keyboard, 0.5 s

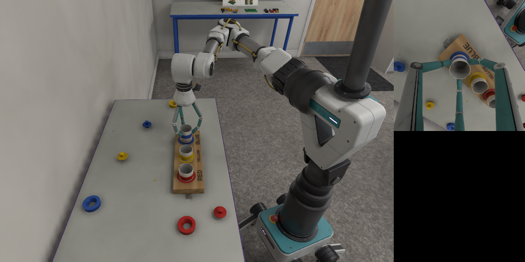R -45 663 787, 0 100 0, 35 0 -93, 46, tips 0 -28 199, 26 15 199, -26 15 199. Base. Camera 745, 0 65 76, 100 0 0

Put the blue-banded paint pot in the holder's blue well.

> f21 x15 index 0 1 0
